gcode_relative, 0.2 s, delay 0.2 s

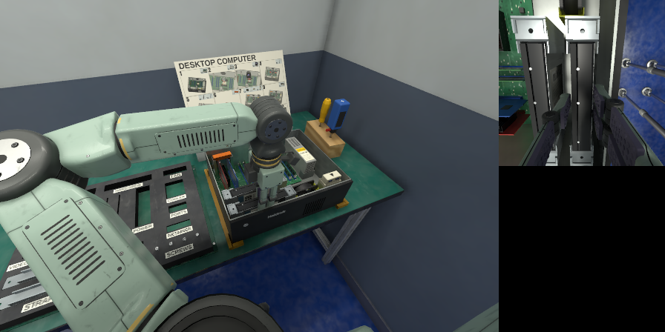R 523 -181 74, 0 0 -100, -100 -1 0, 30. Base. Camera 233 -30 512, 67 -26 -69, -36 -93 0

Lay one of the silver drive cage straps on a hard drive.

G91 G1 X0.8 Y0.8 Z14.8 A0.0 B0.0 C0.0 S29.8
